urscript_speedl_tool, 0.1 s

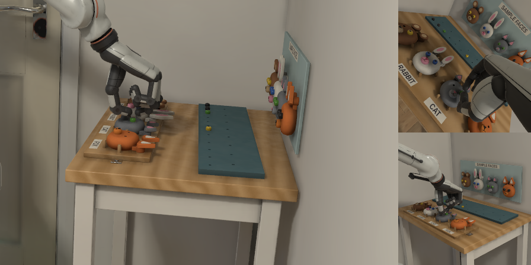R -122 419 1531, 0 100 0, 95 0 31, 0, tips 24 53 155, 26 80 156, 9 61 105, -14 57 94, -30 55 85. Base. Camera 460, 2 28 96, 100 -8 0

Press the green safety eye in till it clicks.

speedl(in_tool([0.001, 0.000, 0.022, 0.00, 0.00, 0.00]), a=5)
rq_move(255)
set_thumb([0.000, 0.011, 0.000])
set_index([-0.002, -0.014, 0.000])
set_middle([0.000, 0.000, 0.000])
set_ring([0.000, 0.000, 0.000])
set_little([0.000, 0.000, 0.000])
set_base([0.000, 0.000, 0.00])
